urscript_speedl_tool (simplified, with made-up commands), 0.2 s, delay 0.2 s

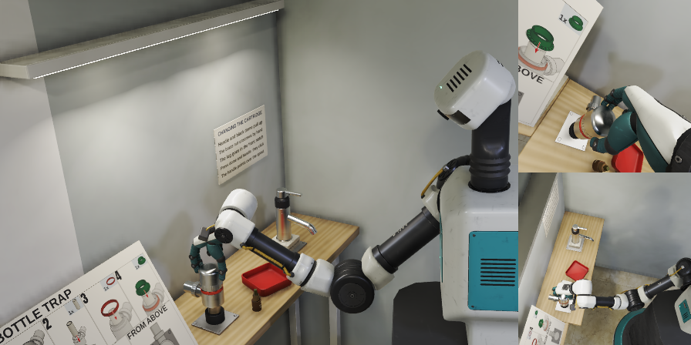R -176 791 1312, 0 100 0, -77 0 63, 61, tips 15 8 124, 24 85 125, 6 85 125, -10 39 63, -21 40 57. Base. Camera 1743, -3 38 93, 100 7 0

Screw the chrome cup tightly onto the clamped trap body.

speedl(in_tool([0.001, 0.004, -0.002, 0.00, 0.02, -2.03]), a=5)
rq_move(91)
set_thumb([0.000, 0.000, 0.000])
set_index([0.000, 0.000, 0.000])
set_middle([0.000, 0.000, 0.000])
set_ring([0.000, 0.006, 0.005])
set_little([-0.002, -0.005, 0.007])
set_base([0.000, 0.000, 0.00])
